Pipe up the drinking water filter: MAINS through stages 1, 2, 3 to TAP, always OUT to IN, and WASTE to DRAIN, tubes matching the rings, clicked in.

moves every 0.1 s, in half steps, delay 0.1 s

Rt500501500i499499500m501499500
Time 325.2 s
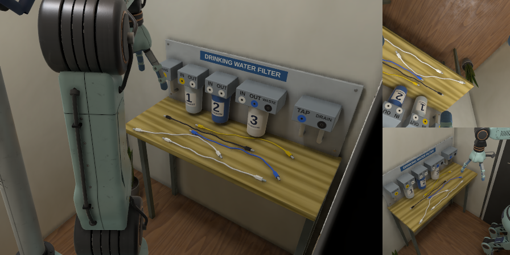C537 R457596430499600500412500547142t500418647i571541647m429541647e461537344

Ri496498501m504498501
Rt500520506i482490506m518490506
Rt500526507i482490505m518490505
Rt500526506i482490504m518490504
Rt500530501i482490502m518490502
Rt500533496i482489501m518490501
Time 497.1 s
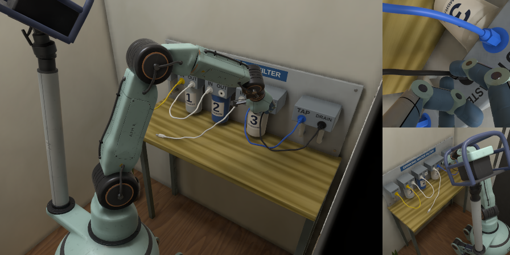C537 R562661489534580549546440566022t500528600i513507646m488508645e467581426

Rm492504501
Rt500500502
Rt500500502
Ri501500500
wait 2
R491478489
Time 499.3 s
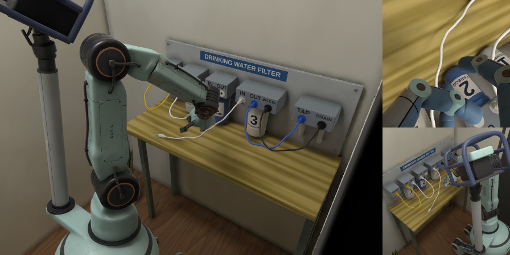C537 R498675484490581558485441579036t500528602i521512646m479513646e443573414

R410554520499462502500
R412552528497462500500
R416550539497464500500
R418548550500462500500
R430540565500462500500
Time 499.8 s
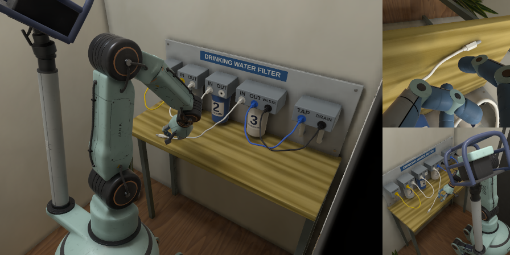C537 R473690490471582549458443570036t500528602i521512646m479513646e449575419

R439536577500462500500
R459526579500468500500
R481516572502474501500
R498508555502482501500
R507504535500488500500
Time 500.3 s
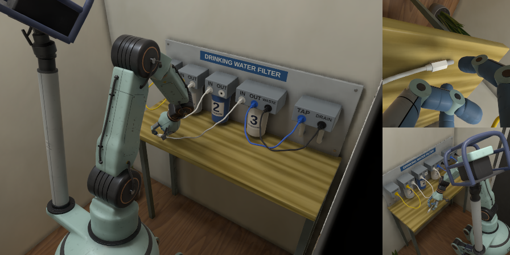C537 R459698509457582537438443554036t500528602i521512646m479513646e458582435

R507500515
hold
hold
hold
R502512501502498501500
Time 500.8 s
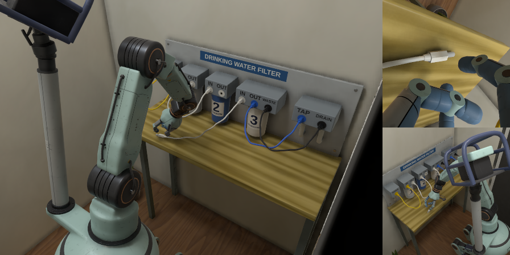C537 R460698513455582535435443550036t500528602i521512646m479513646e460584440

R502524501502496501500
R502532501500496500500
R500534500500496500500
R500530500
R500520500
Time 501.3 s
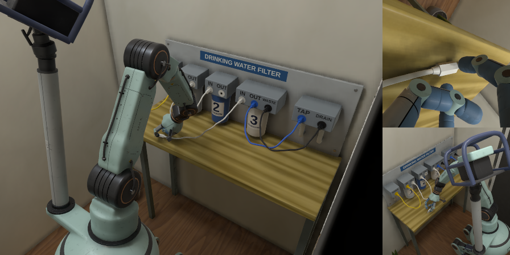C537 R460706513453582534434442548036t500528602i521512646m479513646e463587444

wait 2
R500500500
hold
Ri492495501m508495500
Ri488493496m512492496
Ri487492494m513492495
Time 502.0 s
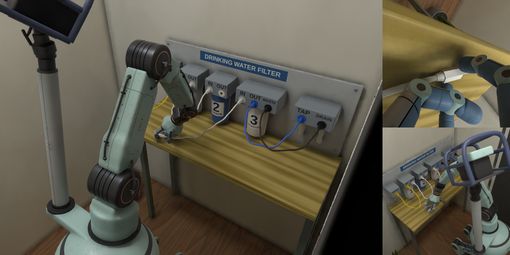C537 R460708513453582534434442548034t500528602i520512647m480512647e464588446

Ri486492493m513492494
Ri486493492m514494493
Ri485494491m515495492
hold
Rm514497493
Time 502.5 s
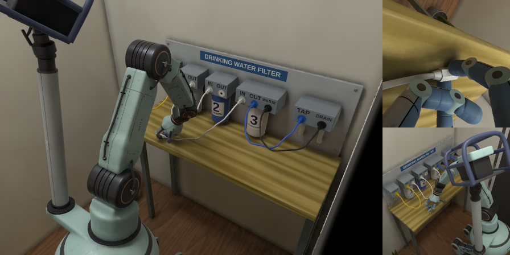C537 R460707514453582534434442548020t500528602i512504644m488504644e464588445

Ri485496492m513498494
Rt500500498
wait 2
R489492478500504500500
R481480455500508500500
R481460433500516500500
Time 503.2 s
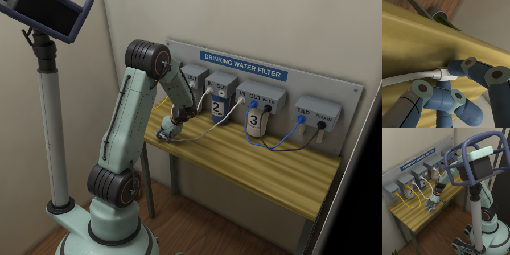C537 R459707512454582534434442548019t500528600i512504644m488502643e463587444

R492444421500524500500
R515434420499530502500
R537432430499532502500
R560430446497536500500
R572432463498536499500
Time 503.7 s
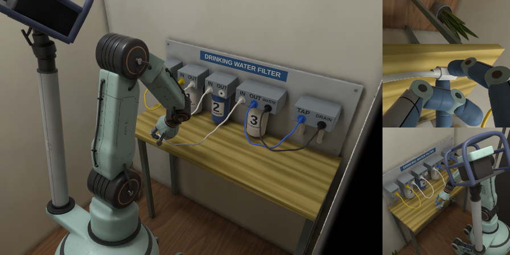C537 R461692493463581545448442562019t500528601i512504644m488502643e450575420

R580442480500536500500
R587448495499538502500
R590454507498538499500
R587458515498538499500
R583466521500538500500
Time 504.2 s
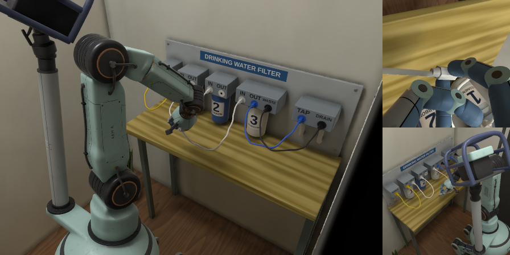C537 R483676488480582554473442577019t500528600i512504644m488502643e441573412

R583470529501538498500
R582474533501538498500
R580476536500538500500
R575478540500538500500
R569482544501538498500
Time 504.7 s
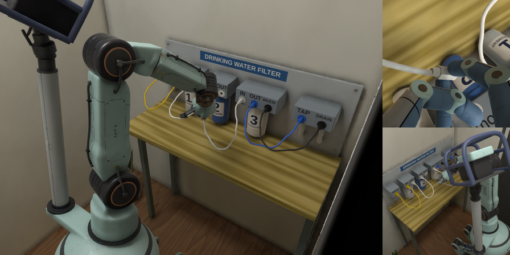C537 R506668496500582557502443582019t500528601i512504644m488502643e446574416

R564486552501538498500
R552492558501538498500
R511504561501538498500
R469514559501538498500
R449514548501534498500
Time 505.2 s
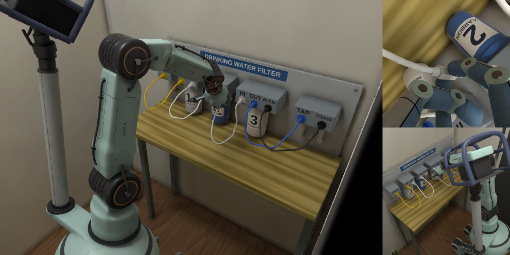C537 R521666510520582553530443577019t500528600i512504644m488502643e453576422

R452510540503528500500
R472502529502520501500
R492498521502512501500
hold
R500500503500502500500
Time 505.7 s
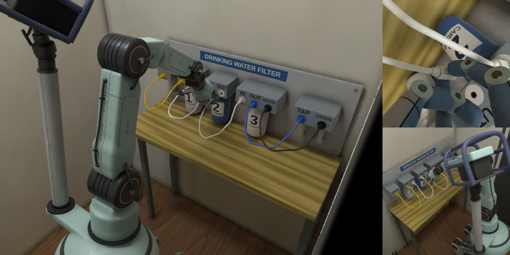C537 R512667520532582548546442567019t500528601i512504644m488502643e452577424

hold
hold
hold
hold
hold
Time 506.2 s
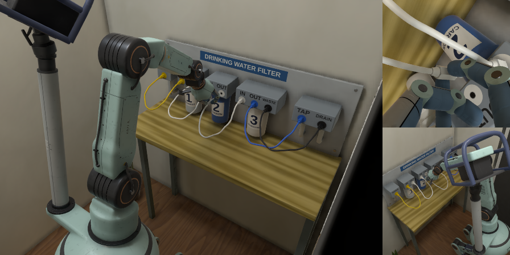C537 R512667520533582548547442567019t500528600i512503644m488501643e452577425

hold
hold
hold
hold
R512490501495500504500
R523480502490500508500
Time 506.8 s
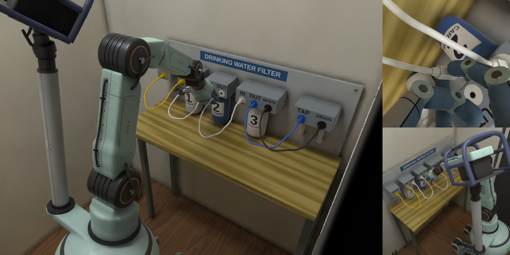C537 R512667520533582548547442567019t500528600i512504644m488501643e452577425

R528476502487500508500
R526478501488500506500
R522482503491500506500
R518488505494502505500
R515494510
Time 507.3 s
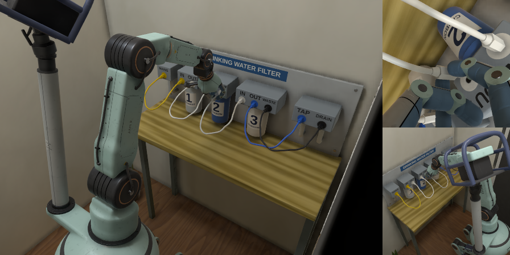C537 R518662521527588539550452572019t500528600i512504644m488501643e455578429

R511498515
R510500514
R508500513
R504500508
hold
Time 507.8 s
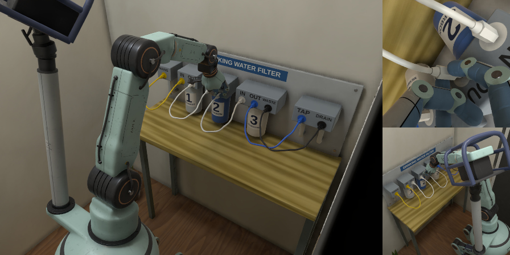C537 R522661524526589538551454573018t500528600i512503644m489501643e458580432

hold
hold
R504500505
R508500510
R509500511
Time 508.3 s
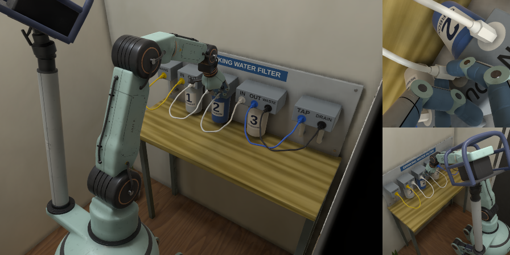C537 R522661524526589538551454573018t500528600i512502643m488500643e458580433

R508500510
hold
hold
hold
Rt500500499i504503499m495504499
Ri507504499m493504499
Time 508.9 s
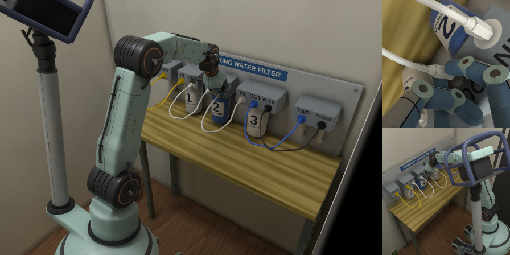C537 R523661526526589538551454573018t500528600i512500643m489499642e459581434

Rm493504499
Rt500500501i508506500m491506501
Ri503505503m497506503
Rt500500502i499505504m501504504
Rt500500502i492505502
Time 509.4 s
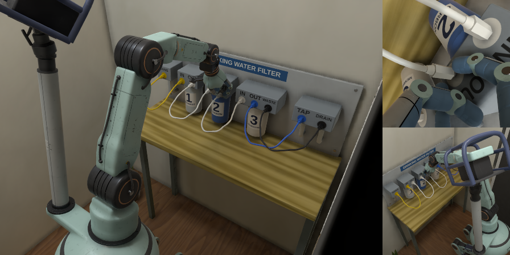C537 R523661526526589538551454573030t500528600i519505642m479506642e459581434

Ri490506502m503501502
Ri490508502m504501502
Ri496509502m504502501
R503500502500500500500i502510502m504502500
Ri507509500m502501499
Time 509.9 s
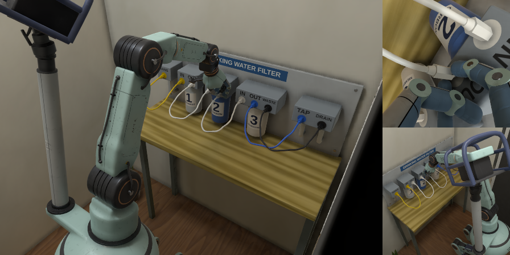C537 R523661526526589538551454573025t500528602i512508646m483508646e459581434

Ri507505499m500501498
R500500503501500498500i508503499m497501498
R491502491507500493500i509503499m494501498
R481504475514502490500i511503501m492501499
R477506467517502490500i503500502m498500501
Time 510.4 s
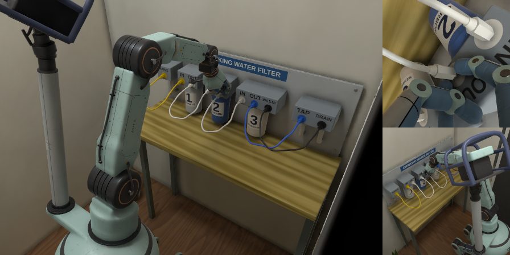C537 R522661525528587541549451572030t500528602i519510644m483508644e458580432

R481504475514500490500i497499502m502500502
R489504488i493499501m504500502
Ri494499501m503501502
Rm502501501
R500500500500500500500
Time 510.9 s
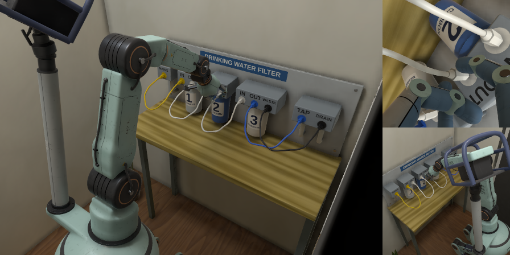C537 R519662520534581549546441566030t500528602i519510646m482509646e453577425

R498500499
R498500499501500498500
R498500499
R500500497501500498500
R500500497
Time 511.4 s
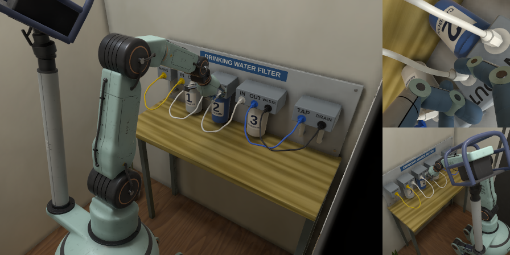C537 R518662520534580549546440566029t500528602i517509647m483510646e452576424

hold
hold
Ri496498500m503498500
Ri492496501m507496501
Rm507496500
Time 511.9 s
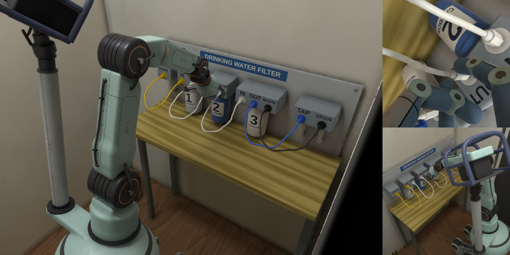C537 R518662520535580549545440566026t500528602i515508647m484509646e452576424

Ri493496499m508496500
hold
Ri494497498m508496499
Ri492496497m511495497
Ri489495495m513494495
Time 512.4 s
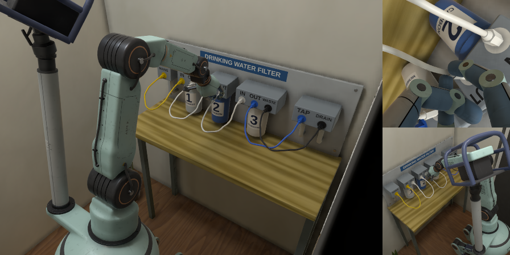C537 R518662520535580549545440566017t500528602i510505648m490505649e452576424

Ri486495494m515494492
Rt500500498i484496492m513496493
Ri483497491m512498494
hold
hold
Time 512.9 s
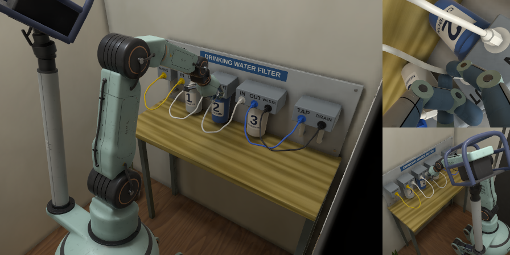C537 R518662520535580549545440566016t500528601i508504648m491504649e452576424

R504498508
R510494514
R512494518t500500501i499502499m504502497
R513496519t500500502i498506500m507507497
R513496519i497513501m508511497
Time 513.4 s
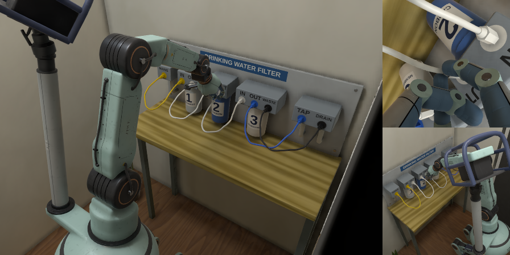C537 R520661522534580549546440566016t500528601i509498645m489498646e453577425

R513496519i497514503
R513496519t500500498i499515504
R510500517i499515504m510510499
R504502505
R496504495
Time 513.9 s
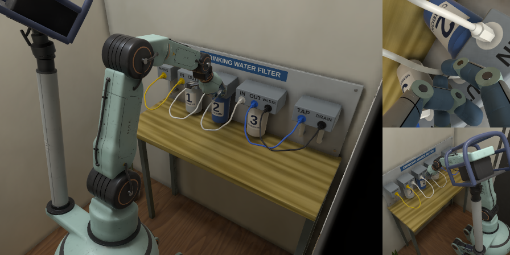C537 R520661523534581549546441566016t500528600i509498645m489499645e454578427

R492504490
R491504489
R495502494t500500501i497499499m506497498
Rt500500502i495493497m509491496
Ri493489495m510489495
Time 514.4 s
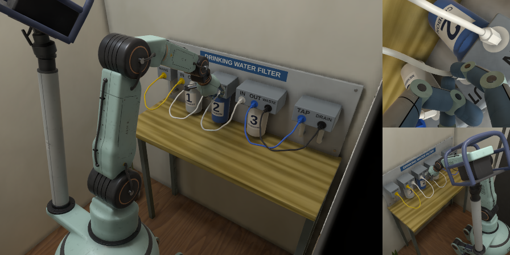C537 R519662520535580549546440566020t500528601i509508648m490508648e452576424

R498500499i491487492
Ri492490493m505495497
Rt500500499i508503500m493504500
Rt500500498i507505500m493505500
Ri508507501m494506500
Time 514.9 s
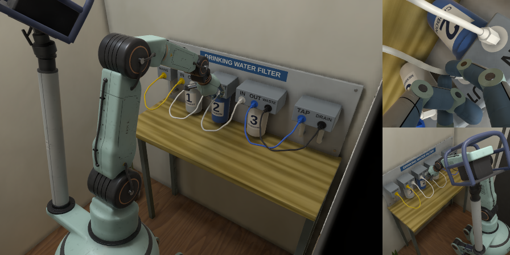C537 R519662520535580549545440566019t500528602i511503646m488505648e452576424

Ri509508502m493506500
Rt500500501i506506501m494505500
Ri504504500m495503499
Rt500500502
Ri501501499
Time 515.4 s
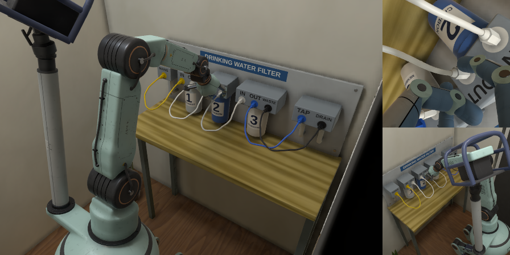C537 R519661520535580549545440566034t500528601i521512647m479512647e452576424

hold
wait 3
R494480488
R487456476499500502500
R486432461491500506500
R490420449486500510500
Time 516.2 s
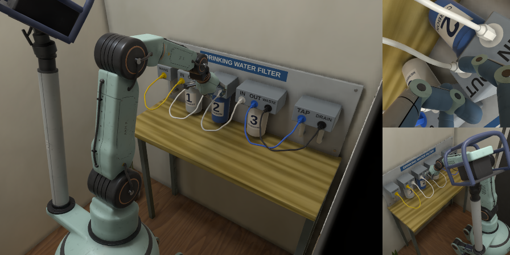C537 R517657518534580549546440566036t500528602i521512647m478512647e450575421

R494428432487500508500
R496444419491500506500
R486462422494500505500
R478476433
R481484455
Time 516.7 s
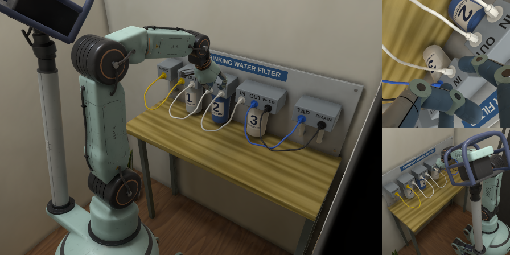C537 R514640499529586542549449571036t500528603i521512647m478512647e440572408

R489490470
R496496488
R500498497
hold
hold
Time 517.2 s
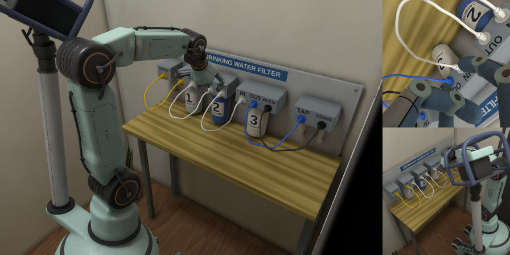C537 R511638492528587541549450571036t500528602i521512647m478512647e435572403

hold
hold
hold
hold
hold
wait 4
